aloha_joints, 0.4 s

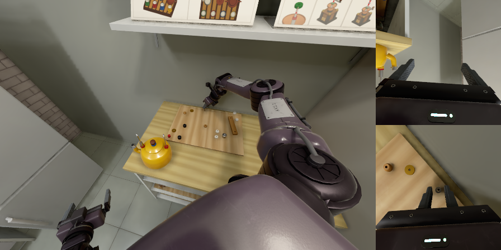R joints 80 56 -105 41 -44 19 -99, 629 -569 56, 43 4 -90, 9 -100 0, 27. L joints -42 10 -3 133 0 -28 0, 426 202 85, 88 -9 -47, 16 98 9, 110. Torso joints 799. Base. Head -35 48. Camera 118 -47 648, 55 -38 -74, -57 -82 0
[-0.739, 0.180, -0.052, 2.314, 0.002, -0.484, 0.005, 1.00, 1.395, 0.970, -1.831, 0.724, -0.764, 0.327, -1.720, 0.25, 0.799, 0.000, 0.000, 0.000, -0.612, 0.837]

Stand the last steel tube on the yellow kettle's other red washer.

[-0.739, 0.180, -0.052, 2.314, 0.002, -0.483, 0.005, 1.00, 1.340, 0.944, -1.824, 0.689, -0.711, 0.334, -1.711, 0.25, 0.799, 0.000, 0.000, 0.000, -0.610, 0.837]
